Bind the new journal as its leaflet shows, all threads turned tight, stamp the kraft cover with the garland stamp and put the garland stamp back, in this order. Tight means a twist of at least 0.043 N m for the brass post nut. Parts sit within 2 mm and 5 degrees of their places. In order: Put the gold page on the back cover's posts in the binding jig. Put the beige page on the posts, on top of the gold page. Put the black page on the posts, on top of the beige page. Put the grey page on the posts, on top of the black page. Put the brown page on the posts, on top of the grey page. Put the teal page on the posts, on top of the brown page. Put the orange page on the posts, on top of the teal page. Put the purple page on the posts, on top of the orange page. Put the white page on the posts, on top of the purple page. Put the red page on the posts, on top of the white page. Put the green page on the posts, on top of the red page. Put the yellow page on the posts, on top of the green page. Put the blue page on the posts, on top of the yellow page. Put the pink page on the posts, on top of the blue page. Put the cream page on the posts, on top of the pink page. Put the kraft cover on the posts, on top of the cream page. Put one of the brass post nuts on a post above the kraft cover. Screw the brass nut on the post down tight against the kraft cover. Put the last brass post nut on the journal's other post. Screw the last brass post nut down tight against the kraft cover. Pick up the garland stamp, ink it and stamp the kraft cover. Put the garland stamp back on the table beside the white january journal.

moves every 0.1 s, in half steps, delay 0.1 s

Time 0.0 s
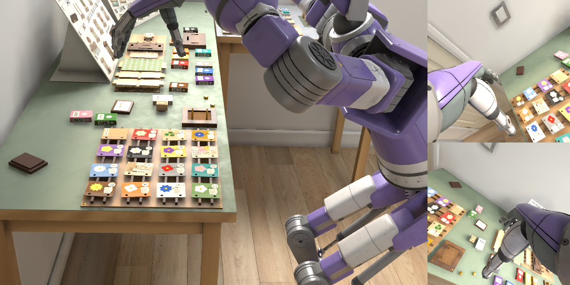C530 R493589599500600500400500497096t515488623i521606624m504606625r487607622e548577659 L472585493499600499600501503096t515512623i521394624m504394625r487393622e537574442

hold
Rm500498500
Ri498500500m500481499r500489501
Ri496500500m500456485r500458494
Ri495500500m502445462r502437467
Rm502460457r503450448
Ri498500500m502483470r502479458
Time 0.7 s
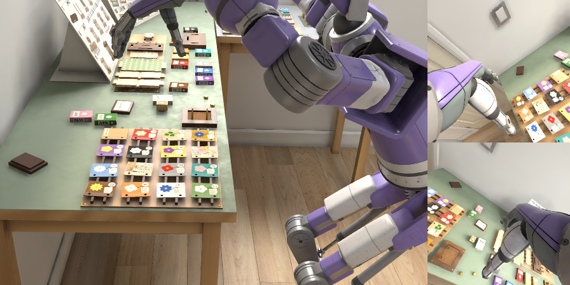C530 R493589599500600500400500497073t515488623i516605624m505547591r489543590e548577659 L472585493499600499600501503096t515512623i521394624m504394625r487393622e537574442

Rr501496480
Rm500499494r500499493
Ri500499500m500500495r500500495
Rt500506501i500494501r500501496 L511500487500508500500
Rt500511501i500489501 L531500467500522500500
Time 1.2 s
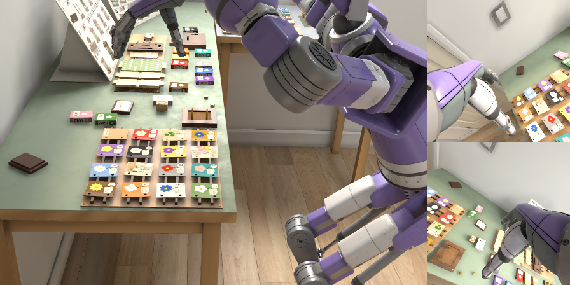C530 R493589600500600500400500497069t515489623i516603624m506544575r490540567e548577659 L472585492499600499600501501096t515512623i521394624m504394625r487393622e537574441

Rt500512501i500486501 L547500449500534500500
Rt500513500i500487500 L555500441502540500500
Rt500511500i500494500 L555500441502540500500
Rt500506500i500496500 L557498440500540500500
Rt500503500i500495500 L555498441500540498500
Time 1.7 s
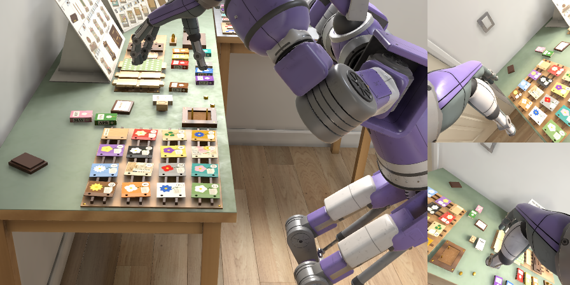C530 R493589599500600500400500497043t515507624i516587625m506544574r490540566e548577659 L486585478499600500595501468096t515512623i521394624m504394625r487393622e552581429

Rt500507500i500490500m500500498r500500498 L556498438501542498500
Rt500501500i499500500m501500500r500500501 L555500439501542498500
Rm500500501r500500501 L555500441500540500500
Rm500500501r500500501 L555500441500540500500
L552500445500538498500
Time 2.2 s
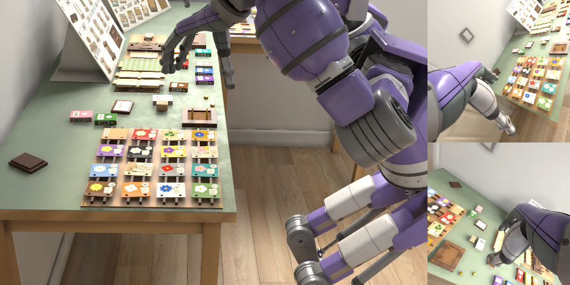C530 R493589599500600500400500497040t515509624i515584625m506544574r490540566e548577659 L500584462499600500577501436096t515512623i521394624m504394625r487393622e565587422

L537500460500526498500
L516500481500512498500
hold
hold
L500500500500500500500
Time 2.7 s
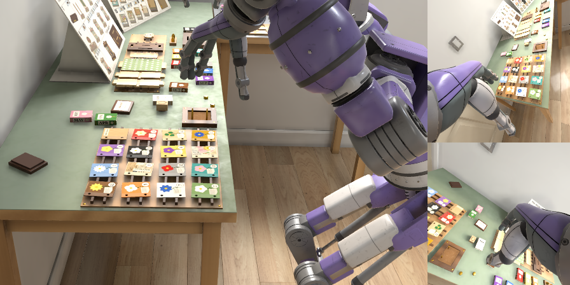C530 R493589599500600500400500497040t515509624i515585625m506544574r490540566e548577659 L505584457500600500569500427096t515512623i521394624m504394625r487393622e568588421

B501502500
B503508500
B506515500
B509523500
B511529500
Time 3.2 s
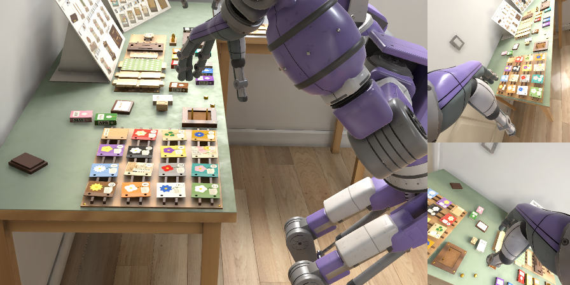C530 R491589594500600500400500497040t515509624i515585625m506544574r490540566e546577654 L503584452500600500569500427096t515512623i521394624m504394625r487393622e566588416

B512533500
B513534500
B513533500
B513532500
B511528501
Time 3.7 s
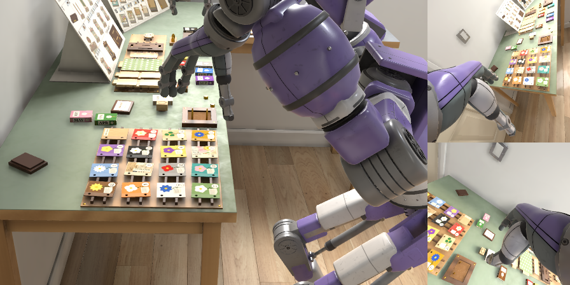C530 R485589577500600500400500497040t515509624i515585625m506544574r490540566e540577637 L497584435500600500569500427096t515512623i521394624m504394625r487393622e560588399

B508522501
B505514500
hold
hold
hold
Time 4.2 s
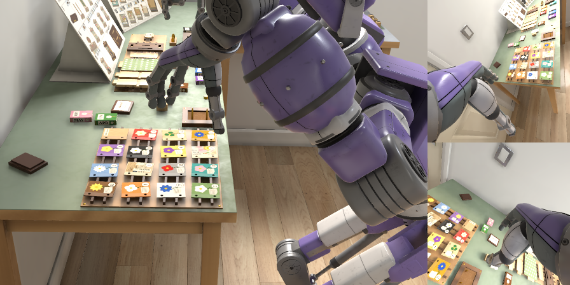C530 R483589570500600500400500497040t515509624i515585625m506544574r490540566e538577630 L494585428500600500569500427096t515512623i521394624m504394625r487393622e558588392

hold
hold
hold
hold
hold
hold
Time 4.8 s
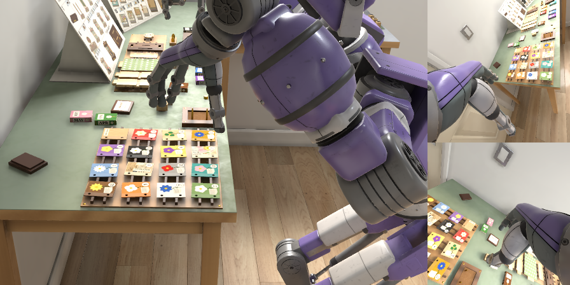C530 R483589570500600500400500497040t515509624i515585625m506544574r490540566e538577630 L495584428500600500569500427096t515512623i521394624m504394625r487393622e558588392

R501502496498500499500
R504506491491500496500
R508512483483500492500
R513516476477500489500
R514516467469500485500e510508508
R519516462462500481500e515508509
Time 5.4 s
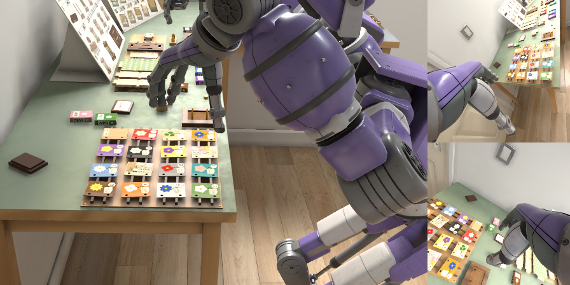C530 R485592566506599487400505497040t515509624i515585625m506544574r490540566e539579631 L495584428500600500569500427096t515512623i521394624m504394625r487393622e558588392

R526514454454504474500e516516513
R531510451449506470500e516520513
R532500447441510463500e518518512
R533490444433514457500e522522515
R532476447428518450500e527522516
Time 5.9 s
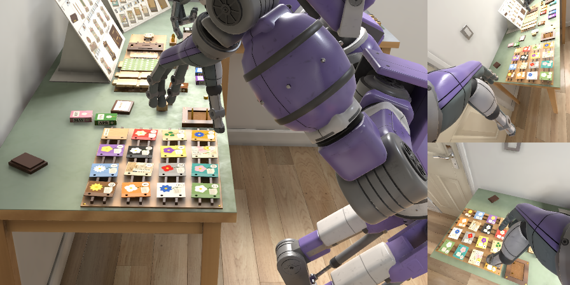C530 R493593552528579445405529494040t515509624i515585625m506544574r490540566e543584634 L495584428500600500569500427096t515512623i521394624m504394625r487393622e558588392

R527460452422522444500e531522517
R517442461418528436500
R500430477416534429500
R483422496411538419500
R465418517408538414500
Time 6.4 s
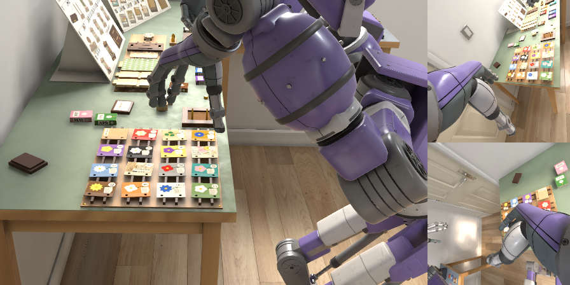C530 R497577540532505405429568480040t515509624i515585625m506544574r490540566e551590638 L495584428500600500569500427096t515512623i521394624m504394625r487393622e558588392

R450416529408536414500
R438418530408532416500
R428428527411526419500
R419448529415524418500
R406478536418524412500
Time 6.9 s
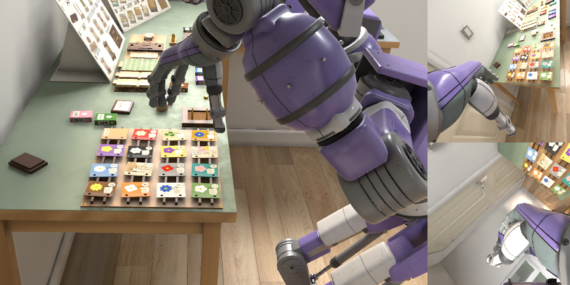C530 R480554547480429432473570434040t515509624i515585625m506544574r490540566e553594639 L495584428500600500569500427096t515512623i521394624m504394625r487393622e558588392

R401514542424524406500
R404552543431524400500
R415586540438524396500
R431618530444524393500e486520495
R454640520452522393500e482526492
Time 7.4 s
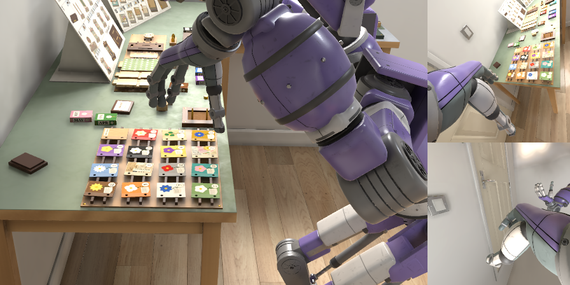C530 R454565560413452487499528404040t515509624i515585625m506544574r490540566e549597638 L495584428500600500569500427096t515512623i521394624m504394625r487393622e558588392

R476662512460520391500e486526495
R497660519469520396500e493520498
R511654534484522403500e495514497
R524646545493520407500e500510500
R542628543497514414500e505506503
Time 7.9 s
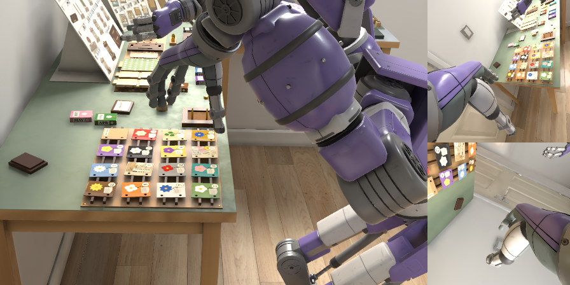C530 R451608568408539509491503400040t515509624i515585625m506544574r490540566e548602637 L495584428500600500569500427096t515512623i521394624m504394625r487393622e558588392

R558614535496508419500
R569592526495502425500
R575574518496498429500
R577556511496494435500
R574538506494492444500
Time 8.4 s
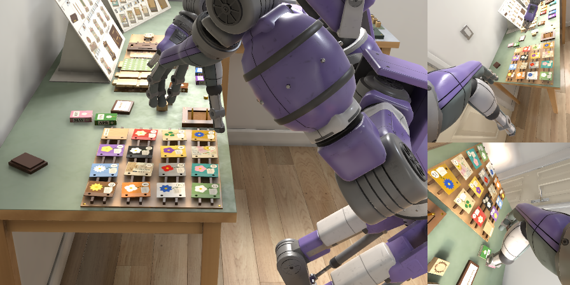C530 R469635575453588510491506401040t515509624i515585625m506544574r490540566e549603638 L495584428500600500569500427096t515512623i521394624m504394625r487393622e557588392

R571528505492490451500
R563516505492490459500
R554510503493490463500
R544504501495490470500
R531502500497492478500
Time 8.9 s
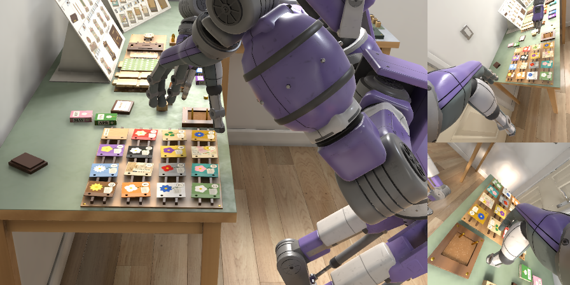C530 R487641576490600501501501400040t515509624i515585625m506544574r490540566e549604638 L495584428500600500569500427096t515512623i521394624m504394625r487393622e558588392

R523498502496494484500
R515498500498498490500
R506500500
R500502500500500498500
hold
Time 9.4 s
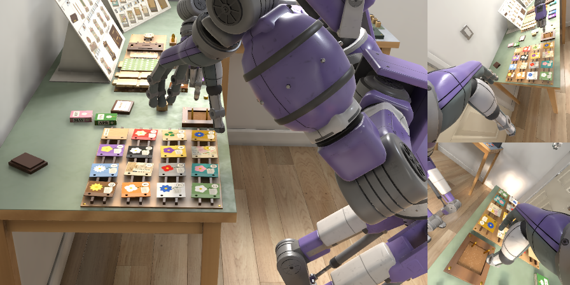C530 R492641576500600498504498400040t515509624i515585625m506544574r490540566e549604638 L495584428500600500569500427096t515512623i521394624m504394625r487393622e557588392

R500500500
R501500496
R509514471
R516532440
R522546416
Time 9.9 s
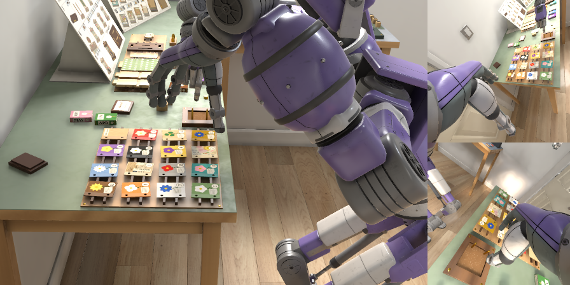C530 R493643572500600498504498400040t515509624i515585625m506544574r490540566e548605637 L495584428500600500569500427096t515512623i521394624m504394625r487393622e557588392

R524548409
R524544417
R519534437
R510518465
R504508484
